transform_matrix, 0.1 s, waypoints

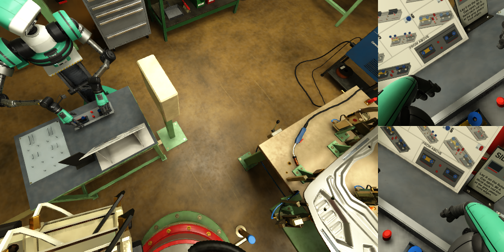R 504 -150 221, -2 22 -98, 100 -5 -3, 96, tips 15 -12 123, 24 106 124, 6 107 125, -10 40 66, -21 39 60. L 529 45 227, -8 -18 -98, -97 26 3, 96, tips 15 12 123, 21 -106 124, 4 -106 125, -13 -107 122, -28 -104 102. Base. Camera 1393 180 1415, -26 23 -94, 63 78 2
right matrix: 0.052 0.999 -0.016 0.504 0.975 -0.048 0.215 -0.150 0.214 -0.027 -0.976 0.221; gripper: 0.096; thumb: 0.015 -0.012 0.123; index: 0.024 0.106 0.124; middle: 0.006 0.107 0.125; ring: -0.010 0.040 0.066; little: -0.021 0.039 0.060
left matrix: -0.245 -0.966 -0.080 0.529 -0.949 0.256 -0.184 0.045 0.199 0.031 -0.980 0.227; gripper: 0.096; thumb: 0.015 0.012 0.123; index: 0.021 -0.106 0.124; middle: 0.004 -0.106 0.125; ring: -0.013 -0.107 0.122; little: -0.028 -0.104 0.102
base: 0.000 0.000 0.000

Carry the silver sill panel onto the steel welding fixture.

right matrix: 0.051 0.999 -0.016 0.504 0.975 -0.046 0.215 -0.150 0.214 -0.027 -0.976 0.221; index: 0.024 0.106 0.125
left matrix: -0.254 -0.964 -0.078 0.535 -0.945 0.264 -0.191 0.031 0.205 0.025 -0.978 0.222
